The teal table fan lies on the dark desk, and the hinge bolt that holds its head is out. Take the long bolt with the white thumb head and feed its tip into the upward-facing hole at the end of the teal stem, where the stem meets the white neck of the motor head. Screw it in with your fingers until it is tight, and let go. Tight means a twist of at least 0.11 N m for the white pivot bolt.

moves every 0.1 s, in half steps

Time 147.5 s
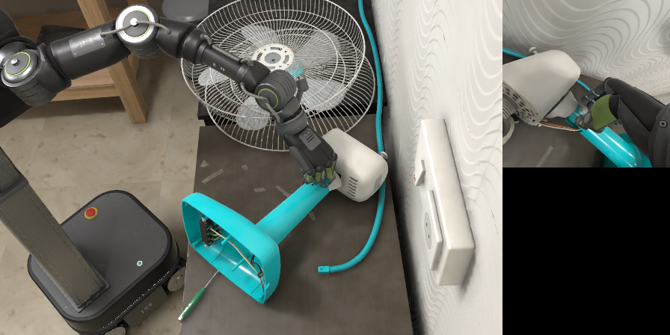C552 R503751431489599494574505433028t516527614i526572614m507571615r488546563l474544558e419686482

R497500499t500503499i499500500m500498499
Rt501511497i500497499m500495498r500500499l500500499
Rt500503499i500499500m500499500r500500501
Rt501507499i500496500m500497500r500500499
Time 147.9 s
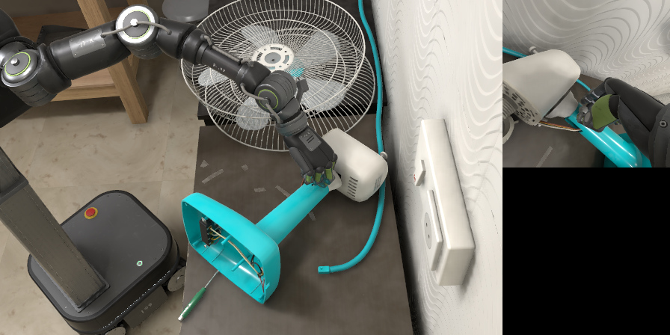C552 R503751431489599494574505433018t516533612i525568614m507567613r488546563l474544558e419686482

Rt500497501i500502500m500503501r500500501l500500501
Rl500500501
hold
Rm500501500
R498498501500502500500t500504500i500499500m500495500
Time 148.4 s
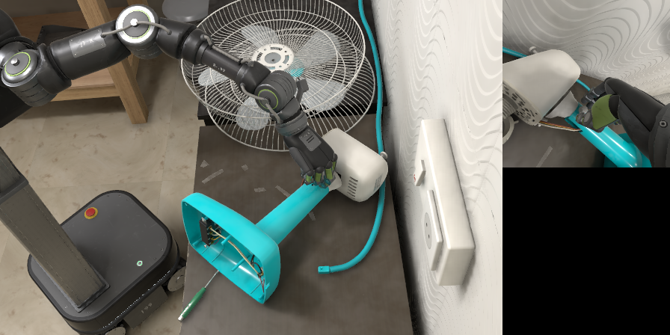C552 R503751431489599494574505433023t516531613i525570613m507570614r488546564l474544558e419686482

R496498502500506500500i500493499
R496498502500508500500m500495500
Rt500503500i500493499m500495500
R498498501500504500500t500503500i500501500m500495500
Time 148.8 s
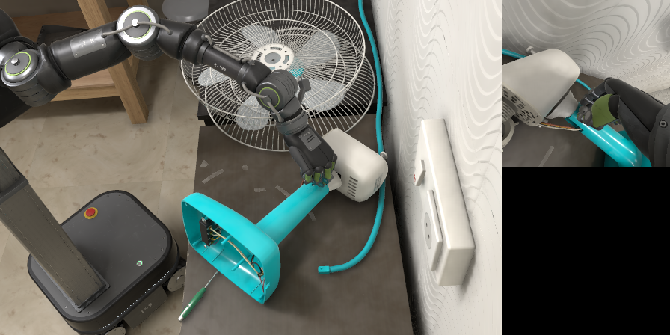C552 R503751431488599495572505430013t517535613i525563613m507565615r488546564l474544558e419687482

R498498501498504501500i500499500m500500499
R496498502497508499500t500503500i500499500m500501499
R497498503497518497500t500503501
R498498501497520499500t500501500i501500500
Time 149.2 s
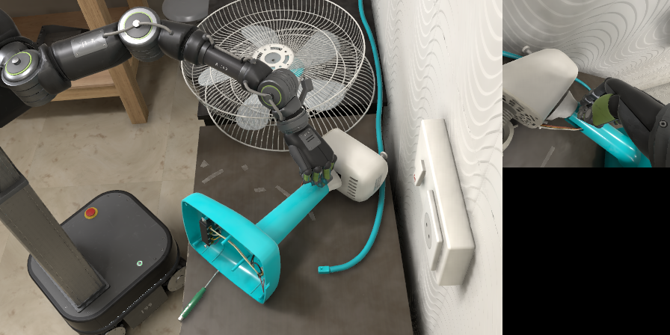C552 R502751431489599494567503426010t517538613i526563613m507565614r488546564l474544558e419689483

Rt501508497i500497500m500495499r500500499l500500499
R497498499500504500500t502516492i499493498m500490497r500500497l501500498
Rt502518491i498493498m499490496
Rl501500498
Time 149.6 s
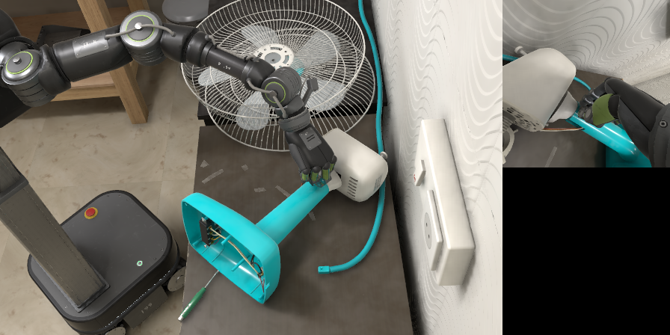C552 R503751431488599495563503422006t516540612i525561612m506563614r488546562l475544557e419691483

Rt503519491i499493498m499490496r500500498l500500498
Rt504520491i499492498m500490496r500500498l500500498
Rm500489496r500500498l500500498
R498494501t504521490i499491497m500488495r500500498l500500498
Rt504522490m499487495r500500498
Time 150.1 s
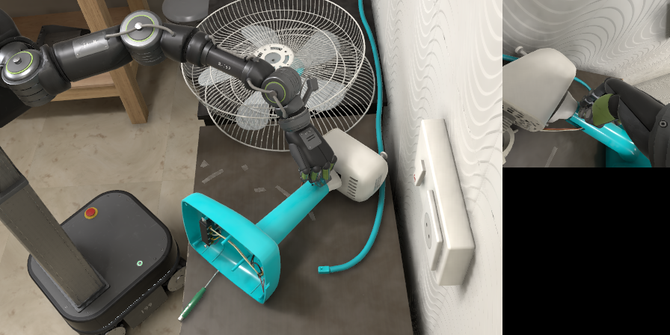C552 R503751431488599494563503422005t516540612i525560612m507563614r488546559l475544554e419691483

Rt504521490m499488495r500500498l500500498
Rt504523490m499488495r500500498
hold
R497494499500502500500
R497494499499514498500t504520491i498494498m500489495r500501499l500501499
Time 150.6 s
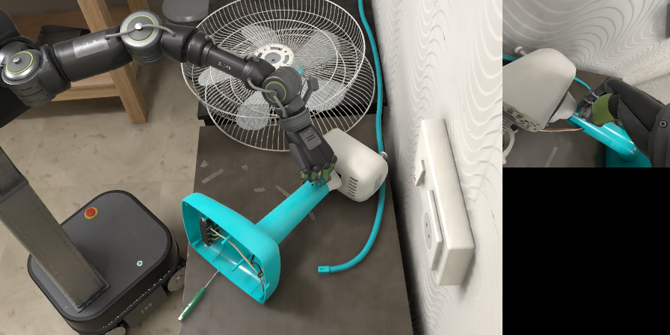C552 R503751431488599495562503422004t516541612i526560612m506563614r488546557l475544552e419691482

R498496501497530497500t503517493i498495499m500490496
R498496501495540498500t503515494i499496499m500491496r500501499
R498496501495540498500t503514494i499496499m499490496r500501499l500501500
R496496500497526499500t504511496i499498500m499491497
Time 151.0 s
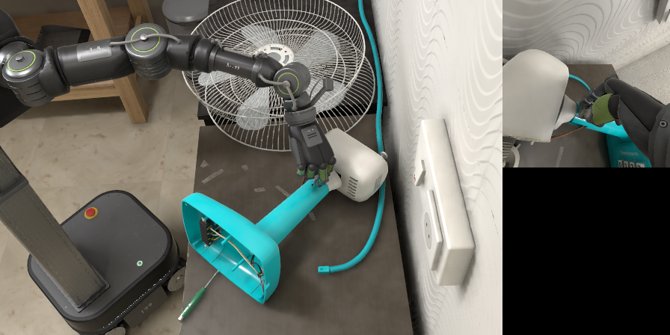C552 R503751431488599494540500408006t515540613i525559612m507565614r488548556l474545551e420696478

R496496500499512498500t504508497i499501500m499493497l500501500
Rt504506498i500502500m499493498
hold
Rt502507497m499492497
Rt500504498i500501500m500495498
Rt499500500m501500500
Rt500499500m500501500
Rt500499500i500503501m500502500
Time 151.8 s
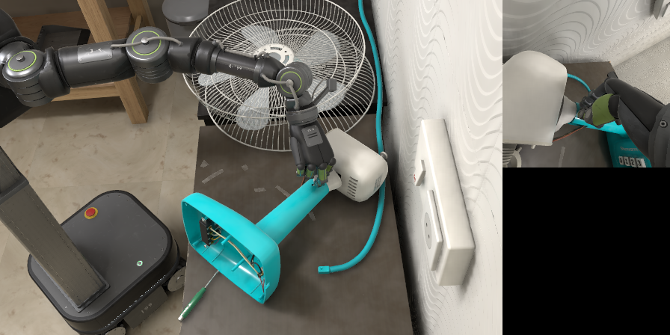C552 R503751431489599495538499407007t517539613i525558612m507566615r488548555l474546551e421697476

Rt500498500i500504501m500502500
Rt500497500i500504501m500503500
Rt500492501i500513502m500508500r500500501l500500501
Ri500514502m500506500r500500503l500500503
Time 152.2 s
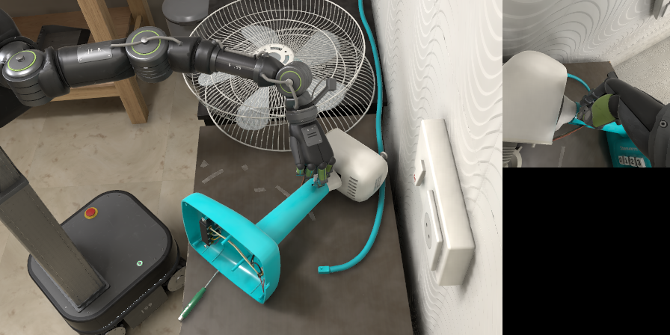C552 R503751431489599495538499407012t517537613i525562613m507568615r488548555l474546551e421697476

Rt500494500i500513501m500503499r500499503l501498504
Ri500503500m500499499r500499506l500499504
Ri500499500
Rm500499500l499500502
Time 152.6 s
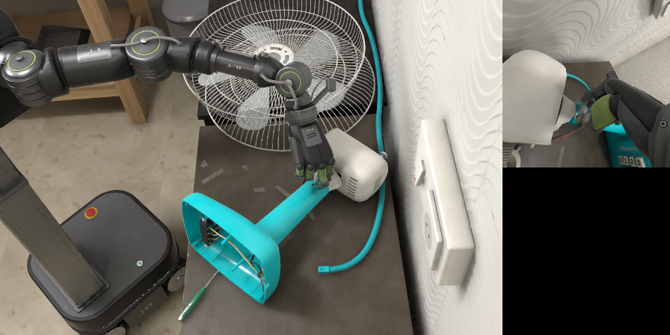C552 R503751431488599495538499407026t517530613i525572614m507572614r488547560l475544555e421697476

Rr500500502l500499502
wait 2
Rl500500501
hold
R496498502
hold
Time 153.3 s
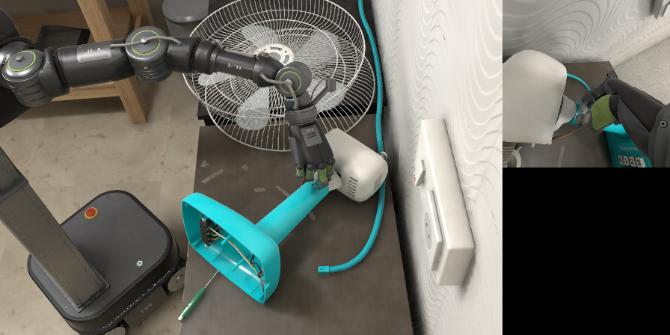C552 R503751431488599495538499407026t517530613i525571614m507571614r488547563l474544558e421697476

hold
R498498501
hold
hold
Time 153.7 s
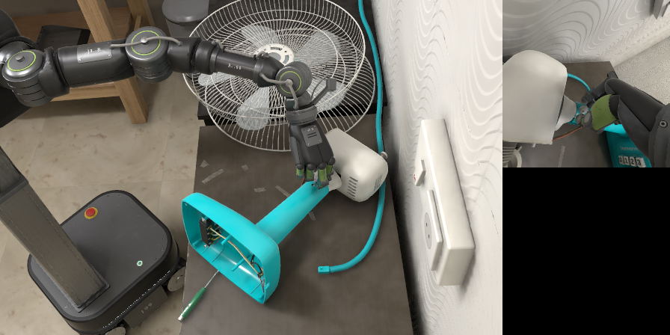C552 R503751431488599495538499407026t517530613i525571614m507571614r488547563l474544558e421697476

R496482502t500493500i500506500m500506500
R497462503m500507500
R492438506498500496500
R483426507498500494500e486462545
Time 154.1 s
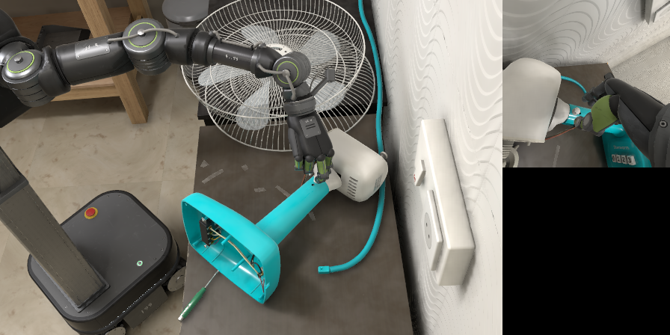C552 R502743432490599494538499407037t517523613i525575614m507578614r488547563l474544558e420693479

R470420510498500490500e478460568
R461424510497500488500e469456571
R451430512496500484500e461454577
R444436510496500484500e455460573
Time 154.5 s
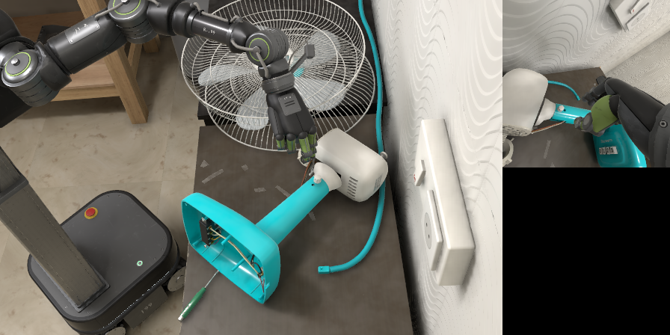C552 R496730434498600493538494408038t517523613i525575614m507578614r488547563l474544558e414684493

R447450509496500486500e457470559
R458466504496500491500
R477484501
R491494499
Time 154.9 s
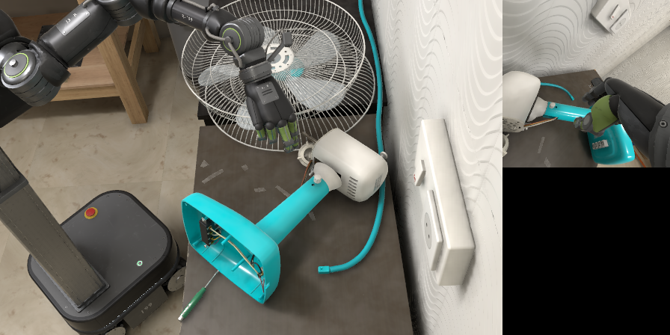C552 R488722435505599490537489408038t517523613i525575614m507578614r488547563l474544558e407679503

R497500499500502500500
hold
R496498502
hold
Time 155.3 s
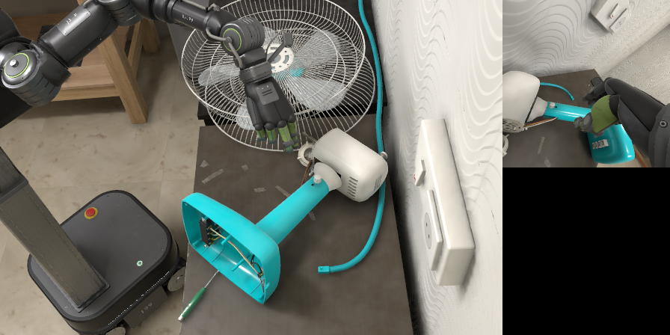C552 R488722435505599490537489408038t517523613i525575614m507578614r488547563l474544558e407679503

hold
hold
hold
R498498501
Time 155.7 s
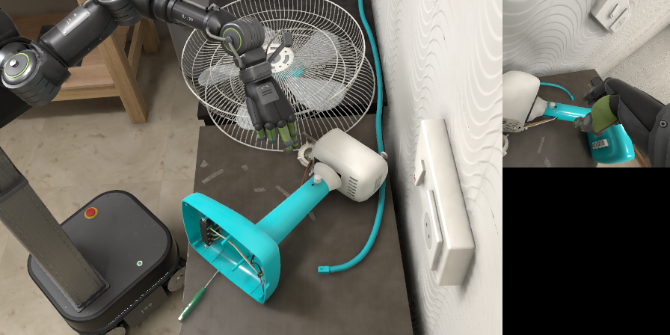C552 R488722435505599490537489408038t517523613i525575614m507578614r488547563l474544558e407679503

hold
hold
hold
hold
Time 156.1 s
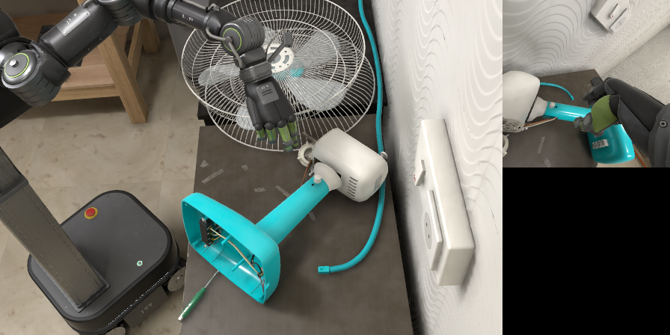C552 R488722435505599490537489408038t517523613i525575614m507578614r488547563l474544558e407679503

done
